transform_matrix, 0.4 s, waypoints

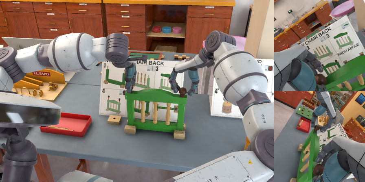R 797 -283 1045, 0 1 -100, 21 98 1, 39, tips 21 28 153, 33 88 154, 9 88 154. L 764 -52 1045, 0 0 -100, -97 -24 0, 36, tips 22 -30 153, 34 -87 154, 9 -86 154. Camera -158 -426 1634, 80 29 -53, 33 -94 -2
right matrix: -0.977 0.212 0.004 0.797 0.212 0.977 0.008 -0.283 -0.003 0.009 -1.000 1.045; gripper: 0.039; thumb: 0.021 0.028 0.153; index: 0.033 0.088 0.154; middle: 0.009 0.088 0.154
left matrix: 0.237 -0.972 -0.002 0.764 -0.972 -0.237 -0.002 -0.052 0.001 0.002 -1.000 1.045; gripper: 0.036; thumb: 0.022 -0.030 0.153; index: 0.034 -0.087 0.154; middle: 0.009 -0.086 0.154

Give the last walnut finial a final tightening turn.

right matrix: -0.976 0.216 0.000 0.796 0.216 0.976 0.005 -0.283 0.001 0.005 -1.000 1.046; gripper: 0.024; thumb: 0.022 0.042 0.151; index: 0.033 0.081 0.154; middle: 0.009 0.080 0.153
left matrix: 0.238 -0.971 0.000 0.763 -0.971 -0.238 0.002 -0.052 -0.002 -0.001 -1.000 1.045; gripper: 0.037; thumb: 0.022 -0.029 0.153; index: 0.033 -0.087 0.155; middle: 0.009 -0.086 0.155
